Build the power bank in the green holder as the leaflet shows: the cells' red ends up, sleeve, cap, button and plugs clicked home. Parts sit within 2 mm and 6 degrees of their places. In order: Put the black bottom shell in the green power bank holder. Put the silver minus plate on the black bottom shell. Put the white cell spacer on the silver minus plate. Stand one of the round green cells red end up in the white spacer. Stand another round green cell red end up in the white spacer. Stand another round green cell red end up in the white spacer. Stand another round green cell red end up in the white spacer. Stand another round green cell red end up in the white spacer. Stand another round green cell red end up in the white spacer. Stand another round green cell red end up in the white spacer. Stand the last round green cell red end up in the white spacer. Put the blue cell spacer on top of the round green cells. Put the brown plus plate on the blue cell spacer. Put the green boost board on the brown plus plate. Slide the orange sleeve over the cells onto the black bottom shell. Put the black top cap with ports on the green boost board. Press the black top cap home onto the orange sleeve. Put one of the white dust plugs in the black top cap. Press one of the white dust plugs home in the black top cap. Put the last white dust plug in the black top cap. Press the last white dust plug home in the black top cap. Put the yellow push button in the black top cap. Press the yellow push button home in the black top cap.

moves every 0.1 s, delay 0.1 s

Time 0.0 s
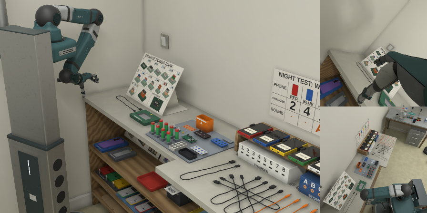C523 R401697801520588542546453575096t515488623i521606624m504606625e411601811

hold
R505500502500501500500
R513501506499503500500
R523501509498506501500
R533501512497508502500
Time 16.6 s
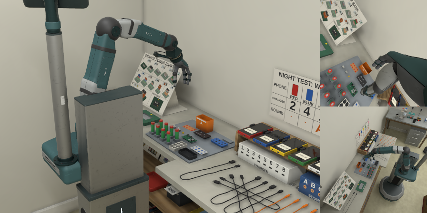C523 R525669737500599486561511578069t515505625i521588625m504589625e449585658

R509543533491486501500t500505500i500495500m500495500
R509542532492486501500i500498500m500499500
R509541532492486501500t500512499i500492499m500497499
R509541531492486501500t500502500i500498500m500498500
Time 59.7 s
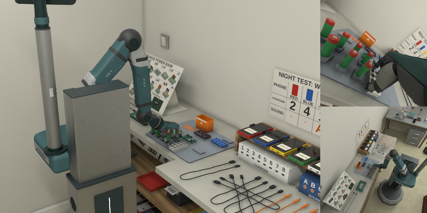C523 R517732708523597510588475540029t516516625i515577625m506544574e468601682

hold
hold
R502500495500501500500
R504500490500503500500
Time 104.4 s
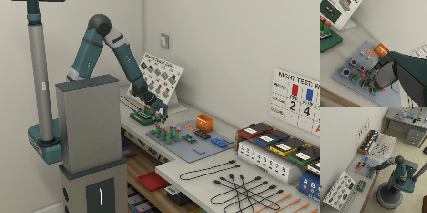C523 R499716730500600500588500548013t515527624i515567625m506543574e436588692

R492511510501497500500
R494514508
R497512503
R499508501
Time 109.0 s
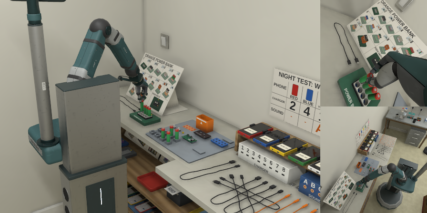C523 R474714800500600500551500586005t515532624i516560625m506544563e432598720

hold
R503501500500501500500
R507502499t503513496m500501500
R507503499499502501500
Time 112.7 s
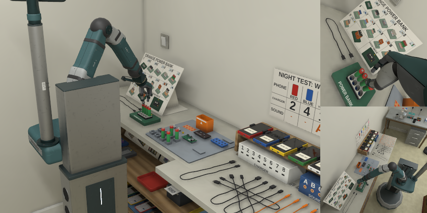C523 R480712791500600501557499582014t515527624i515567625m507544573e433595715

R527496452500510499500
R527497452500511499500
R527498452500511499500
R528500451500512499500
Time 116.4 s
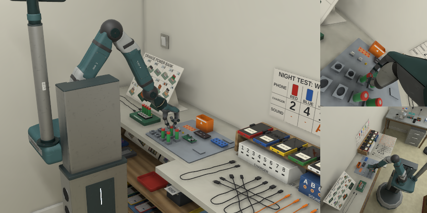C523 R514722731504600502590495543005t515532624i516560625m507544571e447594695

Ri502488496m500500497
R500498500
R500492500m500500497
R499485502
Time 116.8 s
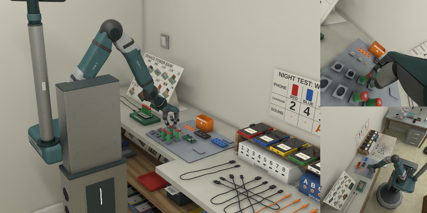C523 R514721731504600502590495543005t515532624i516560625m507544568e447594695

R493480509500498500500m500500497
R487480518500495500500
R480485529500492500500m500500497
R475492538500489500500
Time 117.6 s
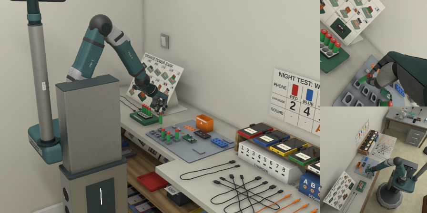C523 R499711753504600503578495562005t515532624i516560625m507544563e436589698

R469499545500488501500
R469498545501488500500
R470498544501489500500
R471500541501490501500
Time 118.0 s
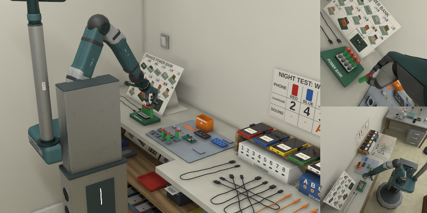C523 R487711771504600503566495575005t515532624i516560625m507544563e432590704

R477506532500492501500
R485511521501495500500
R492509511501498500500
hold
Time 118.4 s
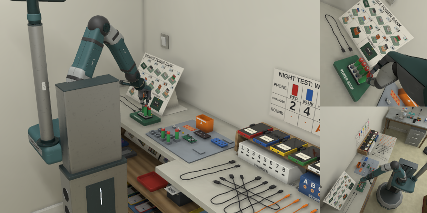C523 R479714783503600504558495581005t515532624i516560625m507544563e432593711

hold
hold
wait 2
Rt502512497m500501500
R499500500
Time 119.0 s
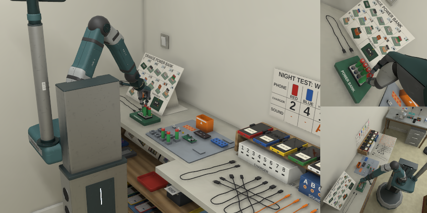C523 R478714783503600504558495581005t515532624i516560625m507544563e432593712

hold
hold
hold
R503500501
R507502501499500500500
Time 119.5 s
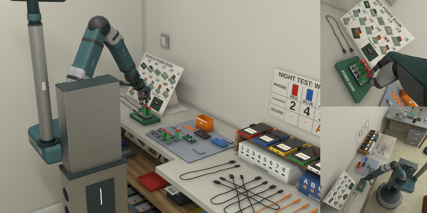C523 R478714783503600504558495581005t516532624i516560625m507545563e432593712

R507503501
R504504500499501501500
R502505500
R501505500
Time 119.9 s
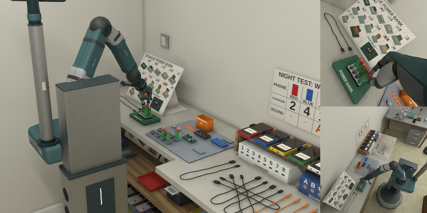C523 R480715784502600503559497581005t516532624i516560625m507545563e433594713

R500504500
hold
hold
R500499500
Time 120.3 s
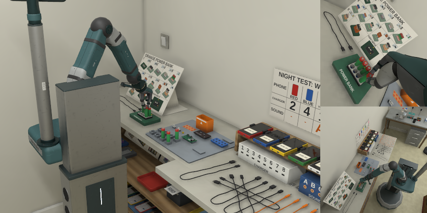C523 R480717784502600502559497581005t516532624i516560625m507545563e434595714

Rt501509497i501492497
Rt500503499i500497499
Rt500499500i500501500
Rt500497500i500503500
Ri500502500
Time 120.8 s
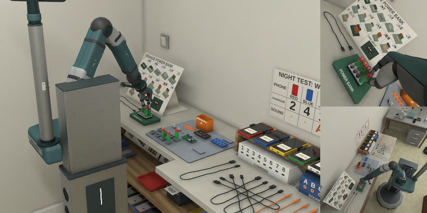C523 R481717784502600502559497581007t516531624i516561625m507545563e434595714

hold
Ri500502500m500498503
Rm500499504
Rm499499508
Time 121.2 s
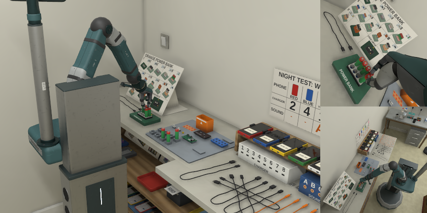C523 R481717784502600502559497581010t516529624i516563625m507545563e434595714

Rm499501505
Rm500500503
R501499498t499498500i499502500m500500502
R503494492500501500500m500500502
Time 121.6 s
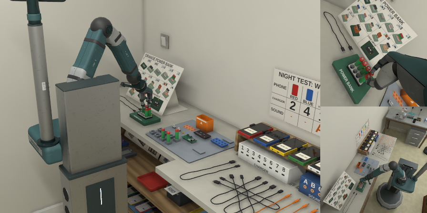C523 R481717784502600502559497581010t516529624i516565625m506544570e434595714

R507489482500504500500m500500502
R512491467500507500500m500500502
R517496455500509500500m500500502
R520500450500511500500m500500502
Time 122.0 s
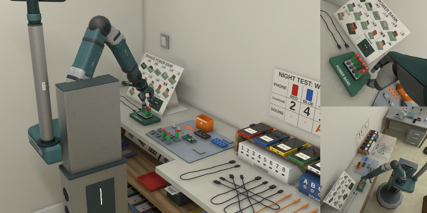C523 R483713776502600503563497577013t515527624i515567625m506544572e433592708

R521500449500512500500
R521500448500512500500
R521499447500513499500
R521500447500513500500
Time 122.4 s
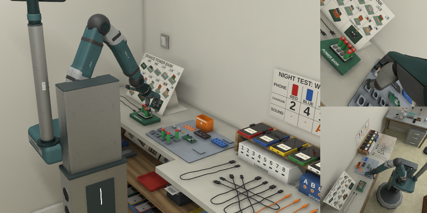C523 R491713755503600503576496565013t515527624i515567625m506543574e433589699

R522499447499513500500
R522500446499514500500
R521501448500514499500
R516505458500511499500
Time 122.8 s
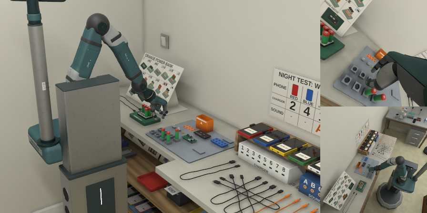C523 R500713733503600502587496549013t515527624i515567625m507543574e434587692

R511510471499507500500
R507508484
hold
hold
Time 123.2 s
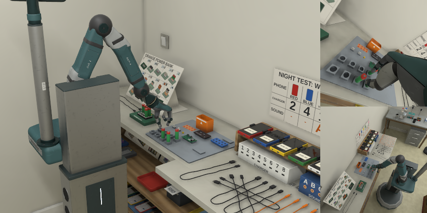C523 R505716721504600502592496538013t515527624i515567625m506543574e437588689

hold
hold
hold
R497506506500499500500
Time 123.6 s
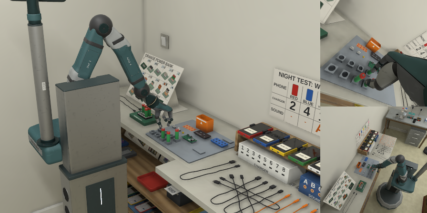C523 R505716721504600501592496538013t515527624i515567625m506543574e437588689

R494512511501497500500
R496514508
R498512503
R499507501
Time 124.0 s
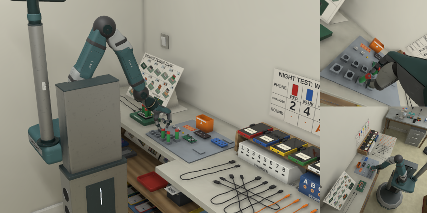C523 R503720723504600502591496540013t515527624i515567625m506543574e440590691

hold
hold
hold
Rt500503500i500496500
hold
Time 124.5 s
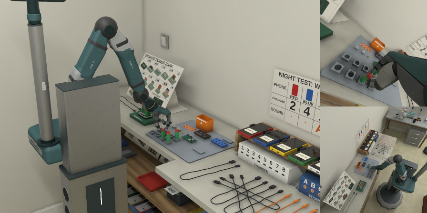C523 R503722724504600502591495541013t515527624i515567625m507543574e442591692

Rt500503500i500496500
Rt500503500i500495500
hold
Rt500503500i500495500
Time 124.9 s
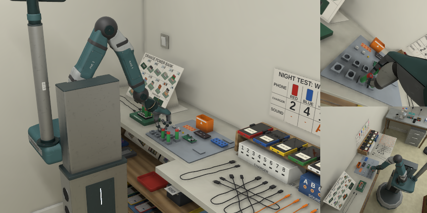C523 R503721724504600502591495541007t515531624i515562626m506543574e442591692

Rt500501500i500497499
Rt501506498i501493497m500500498
Rt501512497i502489496m500500497
Rt502513496i502489496m500500497
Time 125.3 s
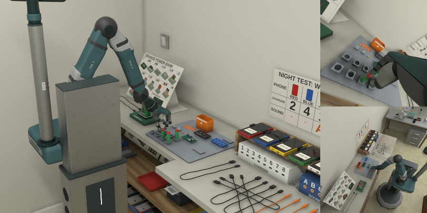C523 R503721724504600502591495541006t515531624i516559625m507544573e442591692

Rm500500497
Ri502489496m500500497
Rt501512497m500500497
Rm500500497
hold
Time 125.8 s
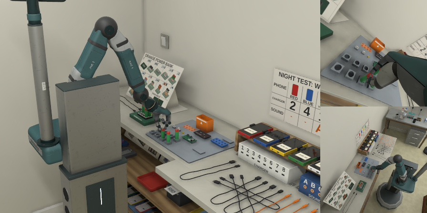C523 R503722724504600502591496541005t515532624i516560625m507544569e442591692

R500499500m500500497
R500491500
R499482502500499500500m500500497
R496472510500497500500
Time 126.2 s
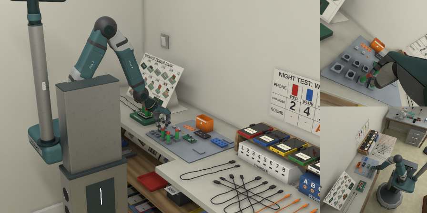C523 R503720724504600502591496541005t515532624i516560625m507544566e441590691

R492466519500494500500
R488461527500492500500m500501499
R485460533500491500500
R482465540500489500500
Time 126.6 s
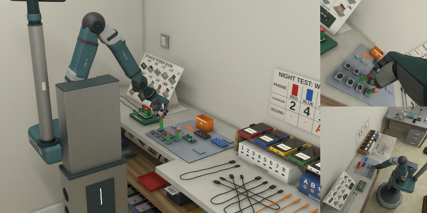C523 R500706731504600502588495548005t515532624i516559625m507544564e428585688

R480473546500488500500
R478485551500487501500
R477494554500487501500
R476499556501487500500
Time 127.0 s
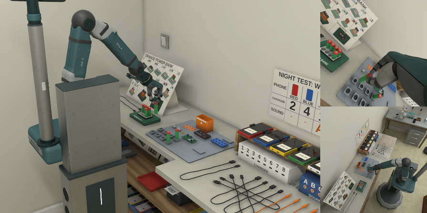C523 R492694749504600502578496562005t515532624i516559625m507545563e420583687

R475501556501487500500
R474501556501487500500
R474502555501488500500
R477510548500490501500
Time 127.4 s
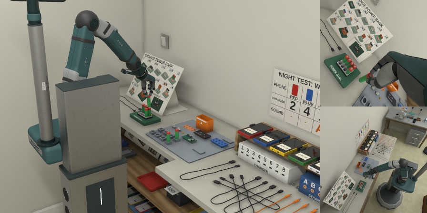C523 R483694771503600503565495576005t515532624i516559625m507545563e422585695

R481521540500492501500
R488531525501495500500
R493537511
R496536503
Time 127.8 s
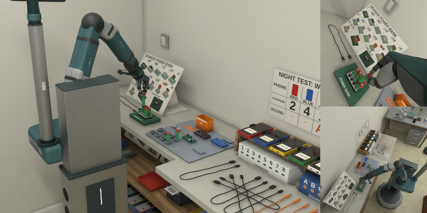C523 R476702787503600503555496583005t515532624i516559625m507545563e427589706

R498529501
R499517500t502512496i501489497
hold
hold
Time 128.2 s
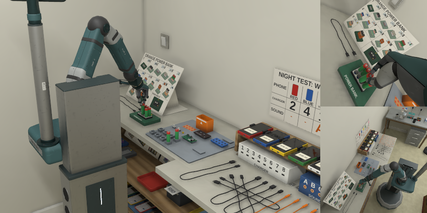C523 R475714788502600504555496584005t515532624i516560625m507545563e431594714

hold
R504501500500502501500
R507502500501503502500
R506503500501503501500
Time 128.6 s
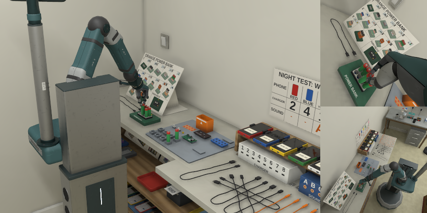C523 R476714788502600504556496583005t516533624i515560625m507545563e431594714

R504504499500502501500
R503505499
R501505499
R500504500
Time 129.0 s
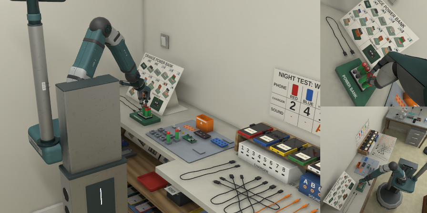C523 R478716788501600504558496581005t516533624i515560625m507545563e433595715

hold
R500503499500500500500
hold
hold
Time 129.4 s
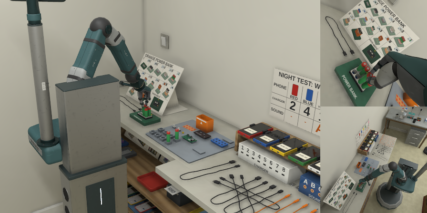C523 R478716788501600505558496581005t516533623i515561626m507545563e433595715

hold
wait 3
Rt500510497
hold
R499499499
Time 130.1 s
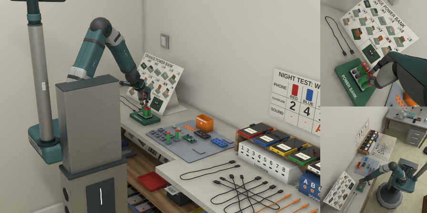C523 R478716788501600505559496581005t516533623i515561626m507545563e433595715

R499495499
R499494500i502487495
hold
hold
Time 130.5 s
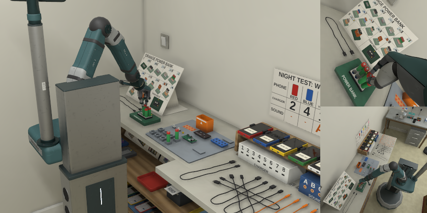C523 R478715788501600504558496581005t515533624i515561626m507545563e432595714

hold
hold
R500501501499499500500
R500503502498498499500
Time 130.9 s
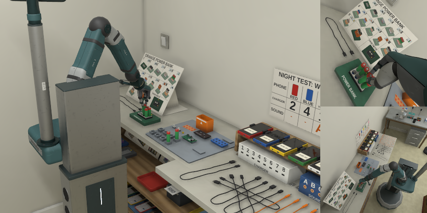C523 R478714788501600504558496581005t515532624i516560625m507545563e432595714

R500505502499498499500
R500506501
hold
hold
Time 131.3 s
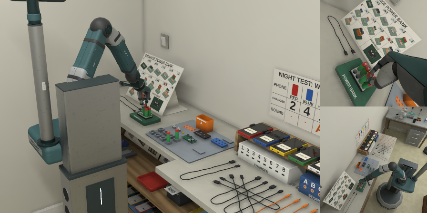C523 R478717788502600503556497582005t515532624i516560625m507545563e433596716

hold
R499500500t501508498i502491498
Rt500503499i500497499
R500500500t500499500i500501500
Rt500497500i499502500
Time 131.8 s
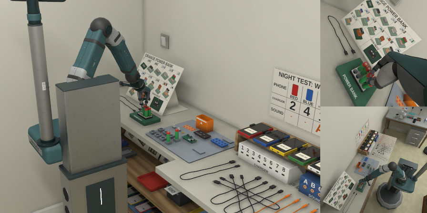C523 R478717788502600503556497582006t515532624i516561625m507545563e433596716

Rt500498500
hold
Ri500502500m500498503
Rm500498505
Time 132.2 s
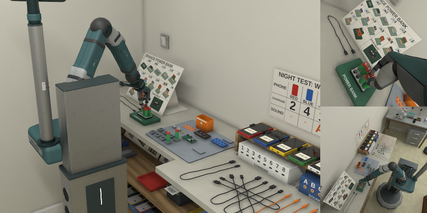C523 R478717788502600503556497582009t515530624i515562625m507545563e433596716

Ri500502500m500499507
Rt500499501
hold
R501499499t500498501i500502500m499500502
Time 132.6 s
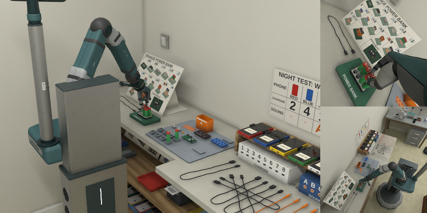C523 R478717788502600503556497582010t515529624i515565626m507543570e433596716

R505492492500502500500t500498500m499500502
R511486482500504500500m500500502
R519486469500507500500m500500502
R526490458500510500500m500500502
